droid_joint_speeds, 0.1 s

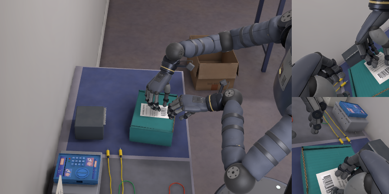R joints 48 29 -52 94 64 -67 3, 541 -40 105, -15 14 -98, 67 75 0, 22, tips 15 29 124, 21 65 125, 4 67 126, -13 68 123, -28 67 109. L joints 45 33 -76 131 -11 -92 78, 478 60 156, 46 -5 -89, -89 1 -46, 27, tips 15 -26 124, 21 -68 125, 4 -68 125, -13 -69 122, -28 -71 110. Torso joints 658. Base. Camera 519 1294 1249, 5 -77 -64, -99 -11 5

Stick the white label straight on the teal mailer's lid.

[-0.06, 0.07, -0.12, 0.11, -0.11, 0.11, 0.09, 0.79, 0.000, 0.000, 0.000, 0.000, 0.000, 0.000, 0.000, -0.009, -0.002, 0.000, -0.010, -0.002, 0.000, 0.000, 0.000, -0.01, 0.61, 0.40, 0.26, 0.69, 0.40, 0.12, 0.31, 0.000, 0.084, 0.001, 0.000, -0.084, 0.001, 0.005, -0.070, 0.006, 0.000, -0.086, 0.000, -0.005, -0.075, -0.014, 0.002, 0.000, 0.000, 0.00]
